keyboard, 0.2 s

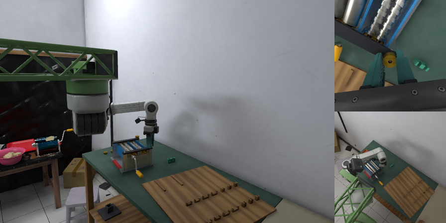R -83 436 1099, 0 100 0, 27 0 96, 25. Base. Camera 569, 1 21 98, 100 -4 0

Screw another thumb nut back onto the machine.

> e23 x24
